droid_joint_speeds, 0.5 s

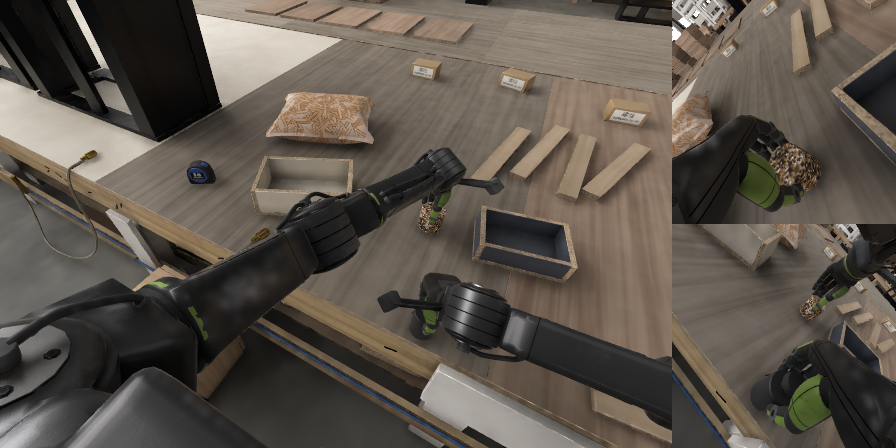R joints 68 19 -94 109 -149 76 -104, 434 35 62, -1 -1 -100, 94 34 -1, 42, tips 16 19 124, 22 76 125, 4 75 125, -12 69 122, -28 71 109. L joints 67 0 -50 30 22 -57 40, 720 111 61, 0 1 -100, -98 -18 0, 52, tips 16 -14 124, 21 -81 125, 4 -81 125, -12 -75 122, -27 -76 109. Torso joints 262. Camera 95 40 612, 60 34 -72, 49 -87 0

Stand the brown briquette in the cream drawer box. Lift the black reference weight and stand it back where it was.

[0.15, 0.02, 0.18, 0.14, 0.23, 0.19, -0.07, 0.72, 0.000, 0.000, 0.000, 0.000, 0.000, 0.000, 0.000, 0.000, 0.000, 0.000, 0.000, 0.000, 0.000, 0.000, 0.000, 0.10, 0.10, -0.04, 0.26, 0.10, -0.27, 0.01, 0.61, 0.000, -0.011, -0.004, -0.001, 0.006, 0.000, 0.001, 0.004, -0.002, 0.000, 0.000, 0.000, 0.000, 0.000, 0.000, -0.002]
